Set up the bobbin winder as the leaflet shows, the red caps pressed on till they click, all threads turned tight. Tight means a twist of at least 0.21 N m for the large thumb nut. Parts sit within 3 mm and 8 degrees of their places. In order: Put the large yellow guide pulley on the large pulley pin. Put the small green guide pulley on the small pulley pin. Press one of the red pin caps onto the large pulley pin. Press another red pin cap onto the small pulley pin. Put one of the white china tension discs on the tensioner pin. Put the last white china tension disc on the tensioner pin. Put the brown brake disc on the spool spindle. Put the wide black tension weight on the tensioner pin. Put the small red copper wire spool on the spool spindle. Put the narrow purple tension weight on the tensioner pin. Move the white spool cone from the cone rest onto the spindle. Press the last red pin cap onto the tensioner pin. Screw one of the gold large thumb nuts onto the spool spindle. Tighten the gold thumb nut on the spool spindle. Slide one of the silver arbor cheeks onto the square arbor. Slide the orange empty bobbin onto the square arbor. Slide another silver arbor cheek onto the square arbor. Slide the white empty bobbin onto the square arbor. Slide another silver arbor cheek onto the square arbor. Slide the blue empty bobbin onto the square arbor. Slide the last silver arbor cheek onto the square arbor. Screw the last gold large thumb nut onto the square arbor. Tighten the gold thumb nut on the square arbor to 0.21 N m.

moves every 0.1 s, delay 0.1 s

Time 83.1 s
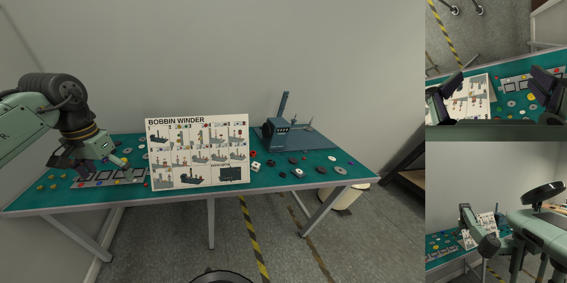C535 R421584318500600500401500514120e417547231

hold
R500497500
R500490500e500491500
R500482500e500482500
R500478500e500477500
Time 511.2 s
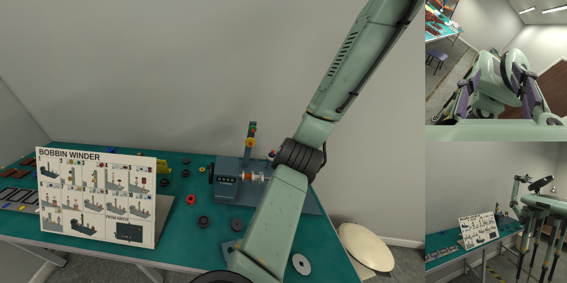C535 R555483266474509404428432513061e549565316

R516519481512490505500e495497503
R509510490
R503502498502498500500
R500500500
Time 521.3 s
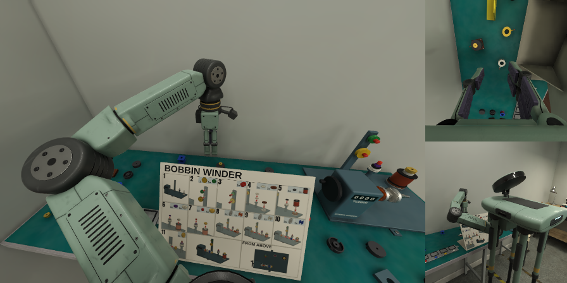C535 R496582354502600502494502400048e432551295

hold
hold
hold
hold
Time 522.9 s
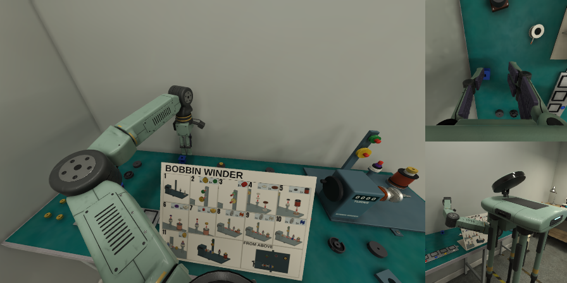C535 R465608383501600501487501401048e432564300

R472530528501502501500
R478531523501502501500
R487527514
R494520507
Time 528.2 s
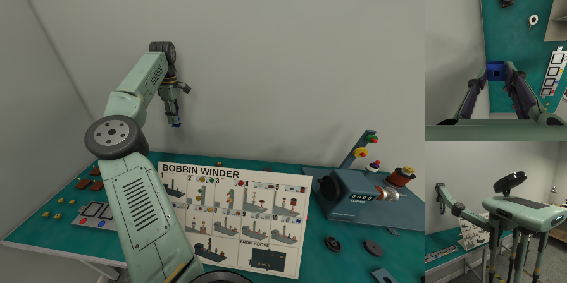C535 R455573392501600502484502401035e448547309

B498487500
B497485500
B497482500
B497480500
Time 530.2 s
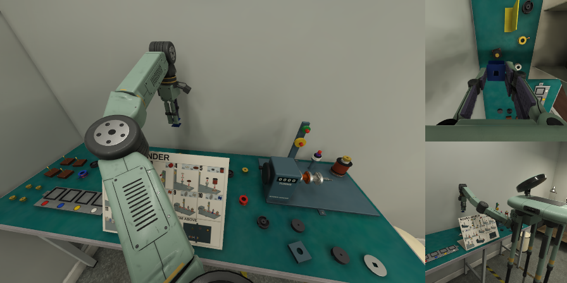C535 R455573392501600502484502401035e448547309

B492457500
B492456500
B492456500
B492455500
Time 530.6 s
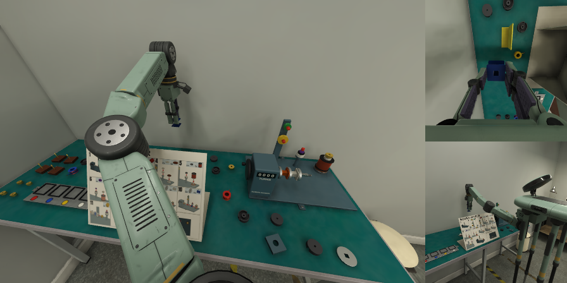C535 R455573392501600502484502401035e449547308

B492455501
R500500500 B492453501
B492452500
B491452500
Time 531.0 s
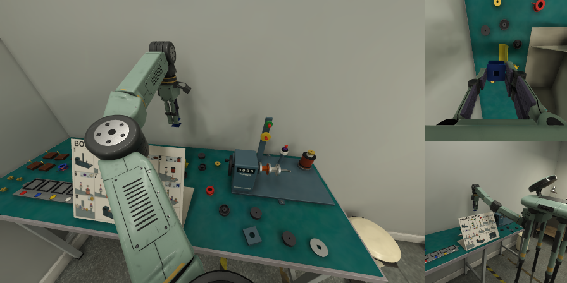C535 R455573392501600502484502401035e448547308

B491452500
B491452500
B492451500
B491450501
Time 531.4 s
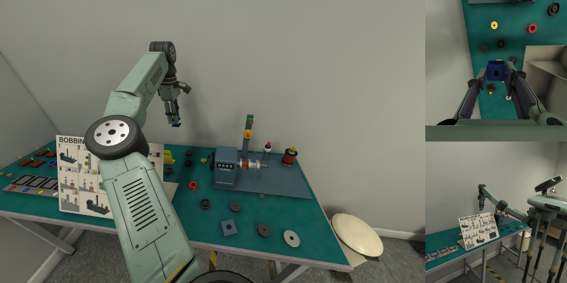C535 R455573392501600502484502401035e449547308

B491451501
B491450500
B491450500
B491450500
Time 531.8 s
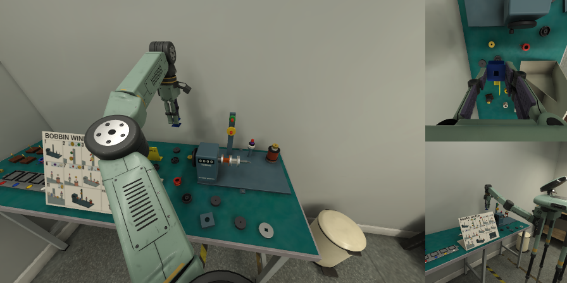C535 R455573392501600502484502401035e448547308

B491451500
B492450500
B492451501
B491451501
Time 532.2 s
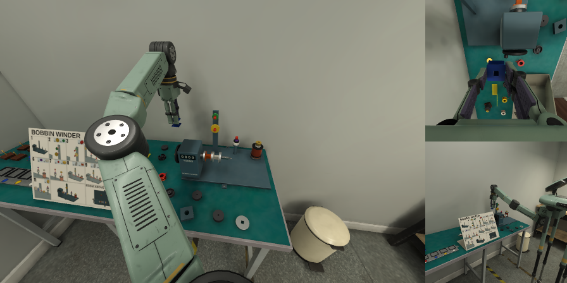C535 R455573392501600502484502401035e446547309

B491452500
B492453500
B492453500
B492454500
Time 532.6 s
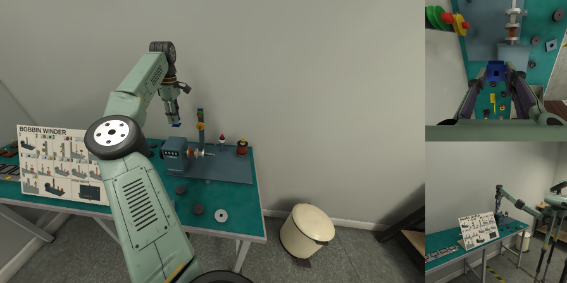C535 R455573392501600502484502401035e448547308

B491454500
B492454501
B492455501
B492456500
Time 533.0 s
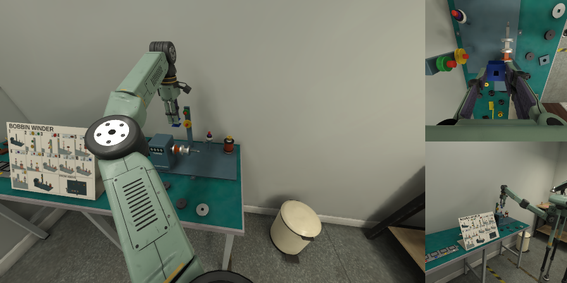C535 R455573392501600502484502401035e449547308

B492458500
B493459500
B493459500
B493460500
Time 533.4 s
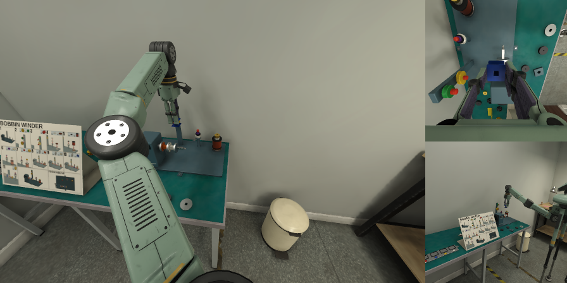C535 R455573392501600502484502401035e446547309

B493461500
B493463501
B494464500
B494465500
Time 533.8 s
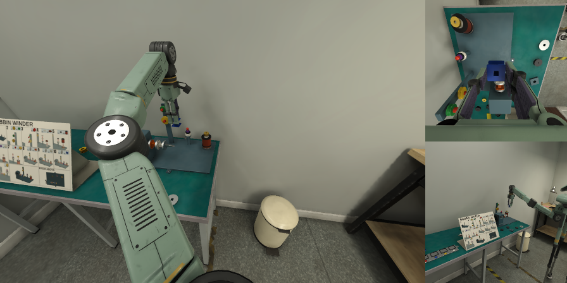C535 R455573392501600502484502401035e449547308

B494467500
B494468501
B495470500
B495472500
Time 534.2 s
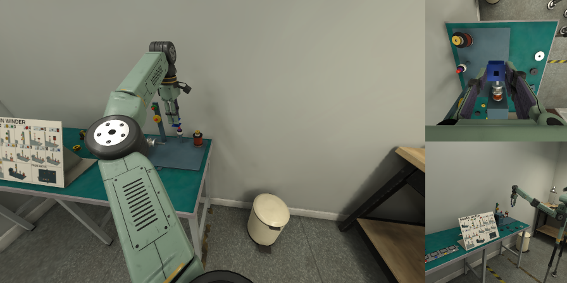C535 R455573392501600502484502401035e449547308

B495473500
B495474500
B496476500
B496478500
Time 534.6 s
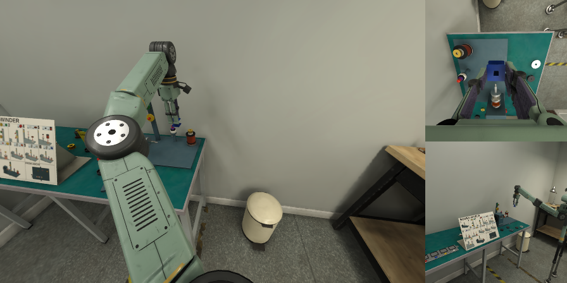C535 R455573392501600502484502401035e447547309

B497480501
B497482500
B497483500
B497484500
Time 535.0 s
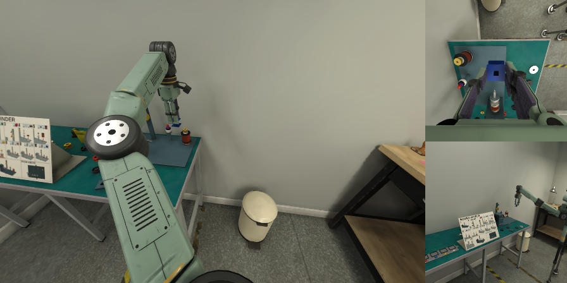C535 R455573392501600502484502401035e449547308

B497486500
B498489500
B498490500
B499492500
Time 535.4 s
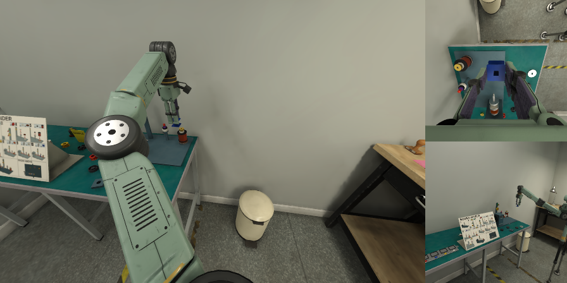C535 R455573392501600502484502401035e448547309

B499494500
B499496500
hold
hold
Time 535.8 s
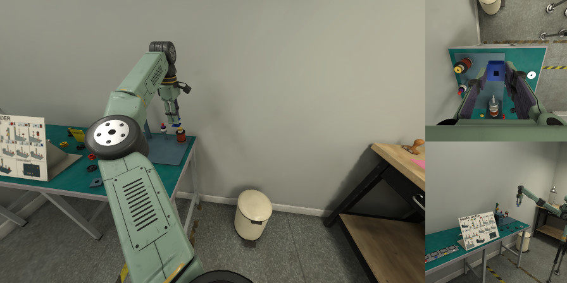C535 R455573392501600502484502401035e448547308

hold
hold
R497506502499502503500
R493513504498504506500
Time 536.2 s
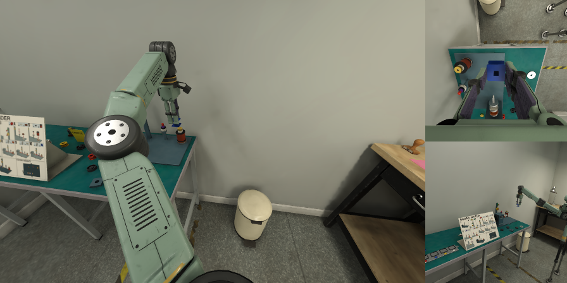C535 R455573393500600501483501401035e449547309

R489522507496506510500
R486528509495508513500
R484532511494509515500
R482534512494510516500
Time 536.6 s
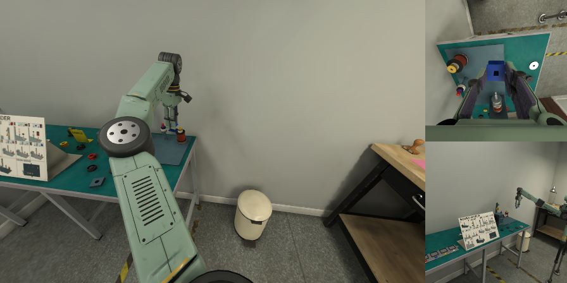C535 R449584396483598495474491404035e452551313

R483531510493510516500
R484527508493511516500
R487521507492511515500
R489518506491511515500
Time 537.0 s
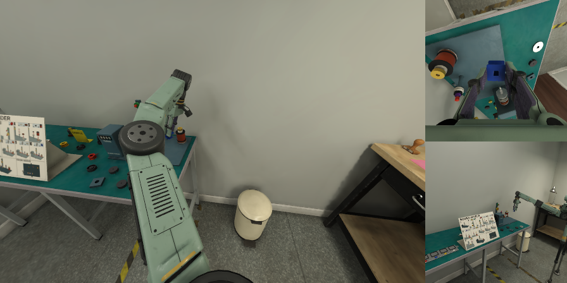C535 R443596400461591489463474411035e457555318

R490514504490511515500
R491510503490511514500
R493507502490510513500
R493507502490510513500
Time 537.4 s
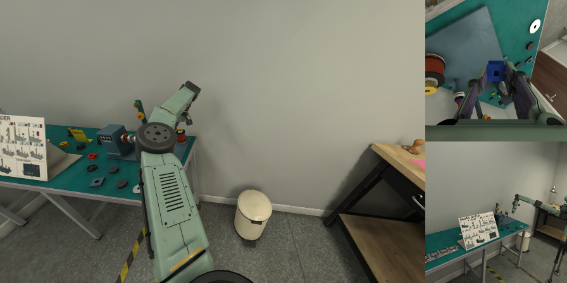C535 R439600401441580484458454422035e462558321

R493507502490511513500
R493507502489511513500
R494507502489511513500
R494507502489510513500
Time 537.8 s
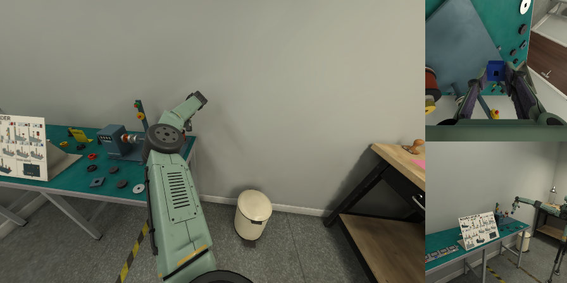C535 R436603402427567483457437435035e464560323

R493506501489510513500
R494506501489511513500
R494506502489511513500
R494506502490510513500
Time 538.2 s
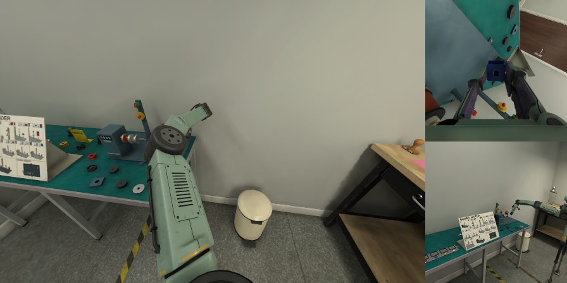C535 R433606402412547487463418455035e465562324

R495506501490510513500
R496506500489511513500
R496505500489510513500
R497505500489510513500
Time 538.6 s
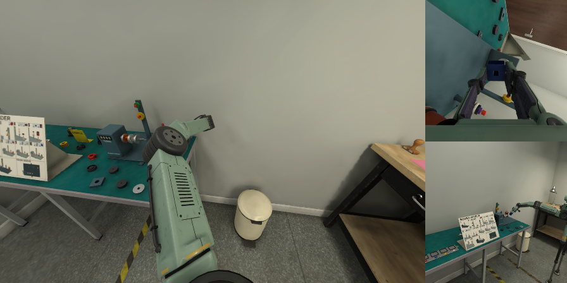C535 R431608403404528495474407473035e464562324

R498505500488510513500
R498505499489510512500
R498505499489510512500
R499505499490509511500
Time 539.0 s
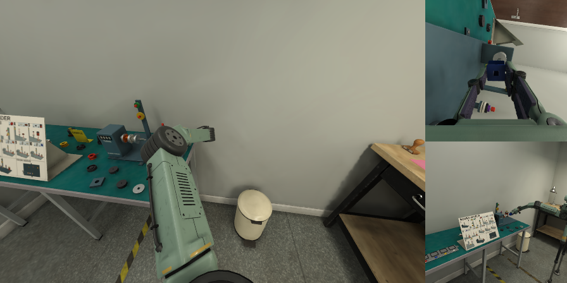C535 R431610403401512505487401489035e464562324

R500504499492507509500
R500502500495504505500
hold
R499500500499500501500
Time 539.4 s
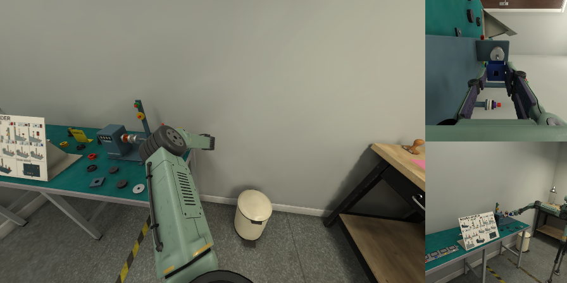C535 R430612402401502513498400500035e464561323

hold
hold
R492499499501501500500
R482499498
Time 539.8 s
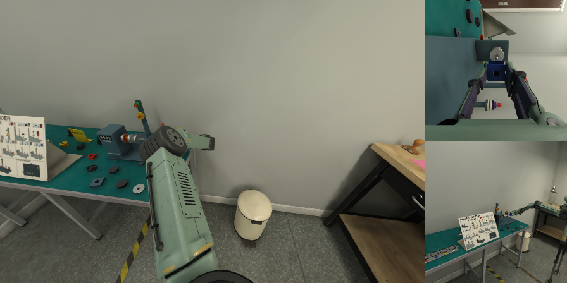C535 R430612402401502513498400501035e464562323

R476499498
R477499500e487500493
R482499501
R487500501
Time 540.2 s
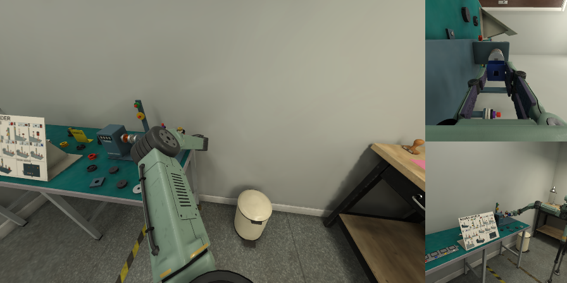C535 R420611402401502514498400500035e459561321

R491500501
R492500501e493504497
R492500501e491507497
R492501501e492506497
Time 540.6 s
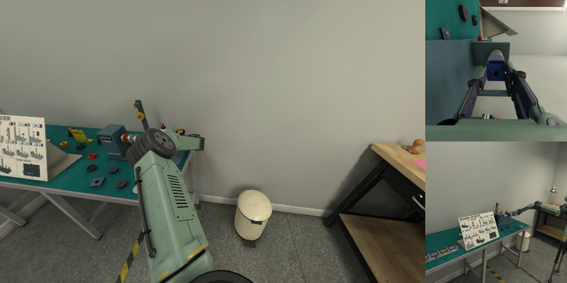C535 R417611402401502514498400500035e457562320

R491500501e494504498
R490500501
R487500502
R484500503
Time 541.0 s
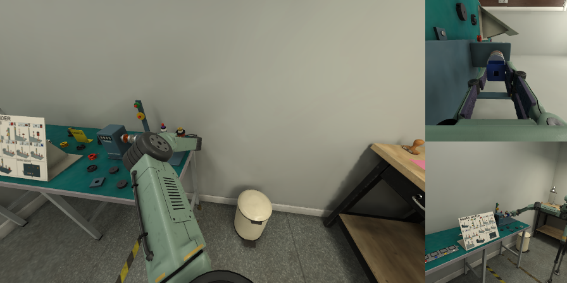C535 R412611403401502514498400500035e454564319

R481500502
R483500502
R489500501
hold
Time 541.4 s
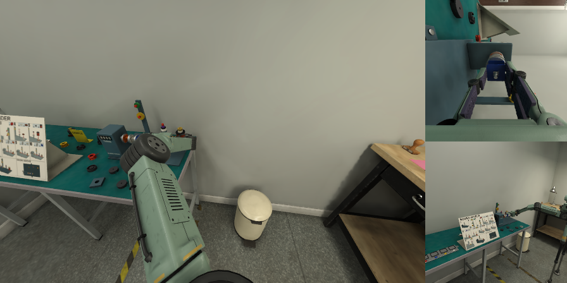C535 R406611404401501514499400500035e453565319

hold
R500500500500500500512
hold
hold
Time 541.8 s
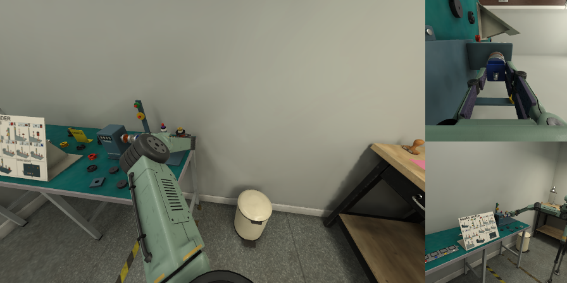C535 R406611404401502514498400500042e453565319

hold
R502500500
R510500499
R520500497500500499515
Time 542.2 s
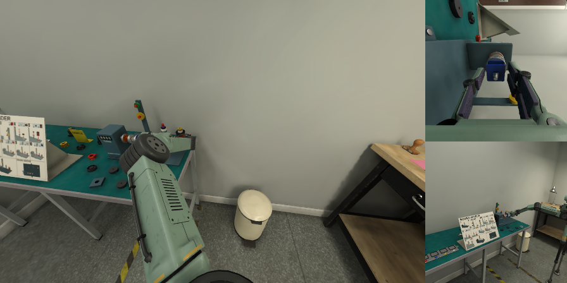C535 R407611404401502514498400500047e453565319

R531500492501499497500
R535501487501498494500
R524501481502496489500
R509502477503494484500e485488487
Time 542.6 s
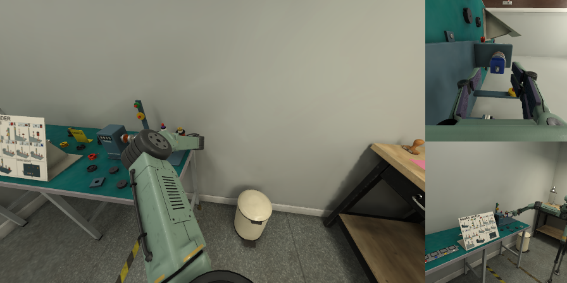C535 R419612399401510512490401498062e454560318

R499502476504493481500
R497503475504493480500
R496503476504493481500
R496503476504493480500
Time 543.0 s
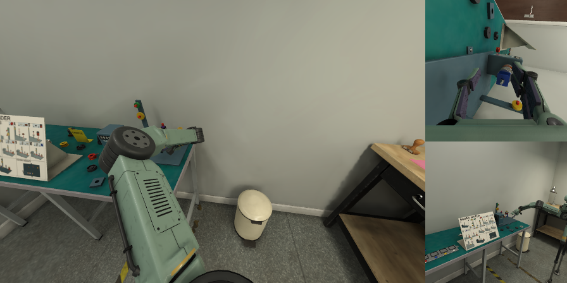C535 R419613389407536504464407491062e445554310

R496503477503493480500
R496502477503493481500
R497503476504493481500
R497503476504493481500
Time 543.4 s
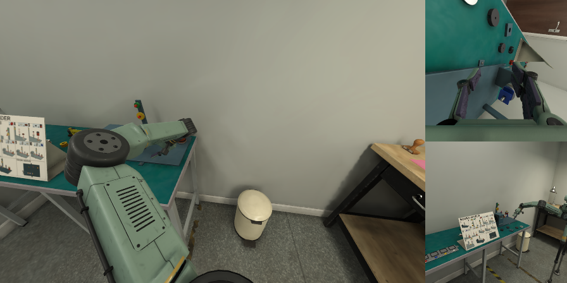C535 R418614379420560499441421482062e436551299

R497503476503493481500e477500471
R496502477503493481500
R496503476504493481500
R497503477504494481500
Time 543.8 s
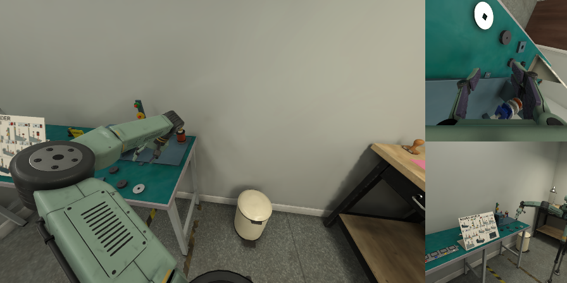C535 R416615369439579496425441471062e427551287

R498503477503494480500
R497502477503493481500
R497502477504493481500
R497502476504493481500
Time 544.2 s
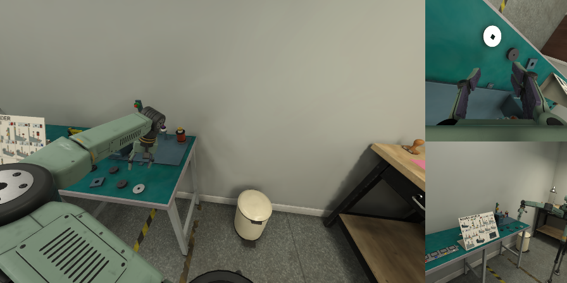C535 R415616361460591496416461463062e422552277

R497502476503494480500
R498504478503494481500
R498511478503494482500
R498518480503494484500
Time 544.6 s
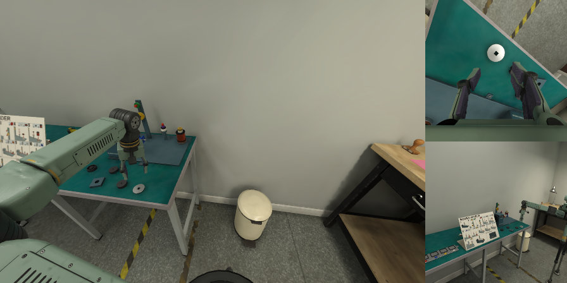C535 R415617352487599498412487454062e415557264

R499521487502496489500
R499520495
R500513499500500499500
hold
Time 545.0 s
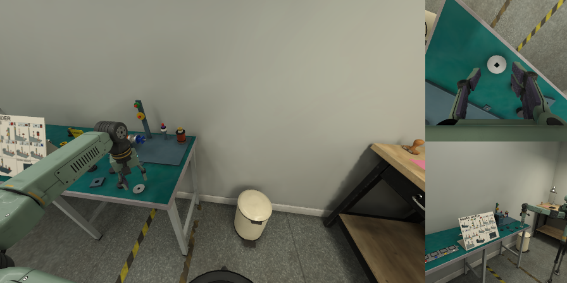C535 R414625347499600501414500450062e412565256

R500500500
hold
R500501500
R499506500
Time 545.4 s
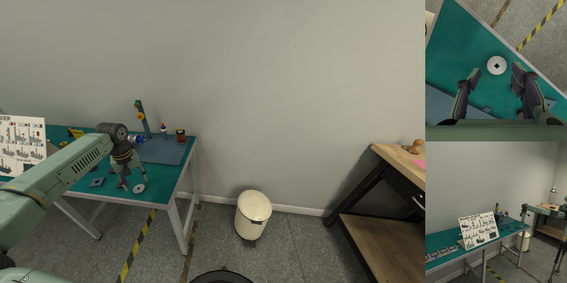C535 R414626347500600500414500450062e412565256

R499513500
R499518500499500499500
R499520500
R499516500
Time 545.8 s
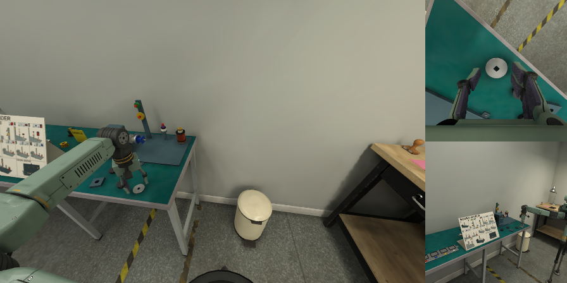C535 R414632347500600500414500450062e411569257

R500511500
hold
R500502500
hold
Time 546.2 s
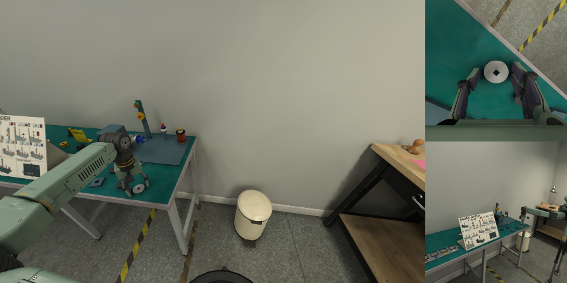C535 R414635347500600500414500450062e411570257

R500500500500501500478
hold
hold
hold
hold
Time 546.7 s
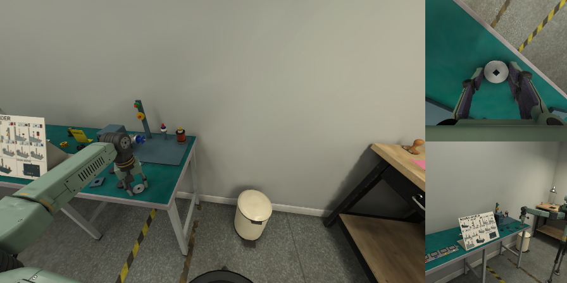C535 R414635347500600500413500450049e411570257

hold
hold
hold
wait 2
R500492500
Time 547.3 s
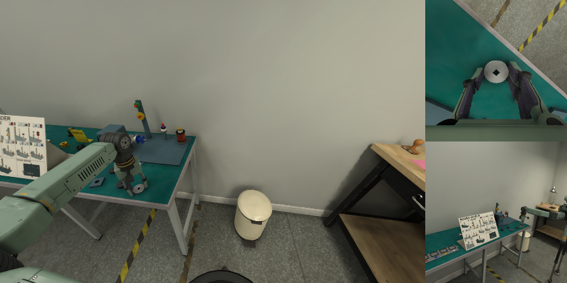C535 R414635347500600500413500450048e411570257

R500483500
R500469501
R501461504501499502500
R504458516501499505500
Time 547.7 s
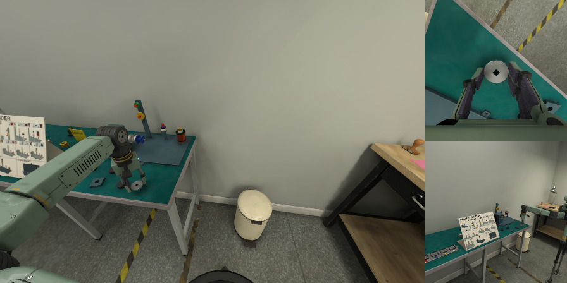C535 R414624348499600500413500450048e412565257

R507464528501500509500
R510474541502500512500
R511483547503499515500
R512489549504499516500
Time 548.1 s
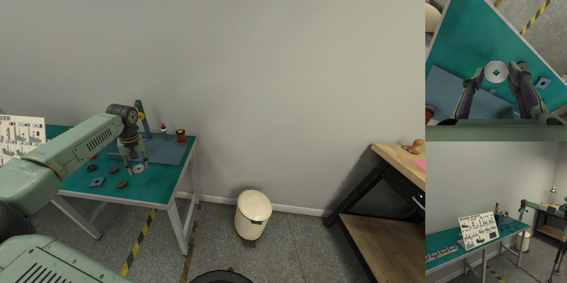C535 R417613360487599502414490449048e416558266

R512490548504499516500
R511490546503500515500
R510491542503500513500
R507494531503500510500
